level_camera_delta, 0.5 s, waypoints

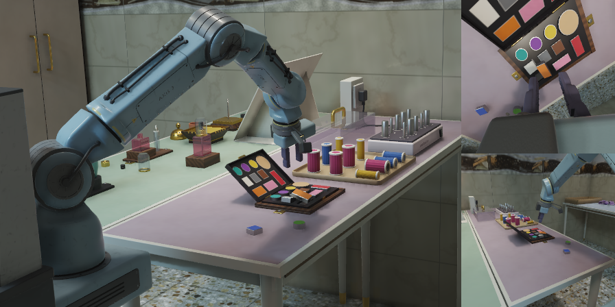R 121 459 1837, 4 95 30, 80 -21 56, 31. Camera 1375, -1 23 97, 100 5 0

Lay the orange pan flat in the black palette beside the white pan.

R527565478509467500500
